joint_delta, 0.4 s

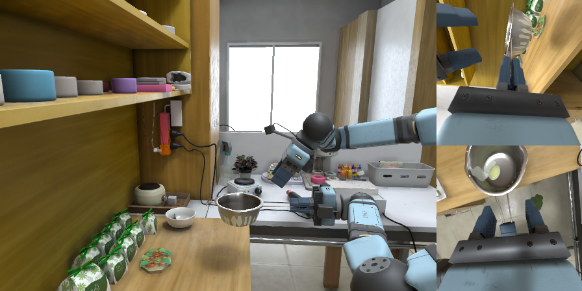R joints 71 37 -69 119 48 -97 -106, 575 -149 276, 55 -2 -84, -3 -100 0, 55. L joints 63 0 -97 100 -26 -102 2, 530 -130 205, 100 0 -3, -3 0 -100, 4. Torso joints 267. Camera 596 695 535, 17 -96 -20, -98 -18 0

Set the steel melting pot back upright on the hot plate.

R489498491493485516496461 L501500499500497499501496
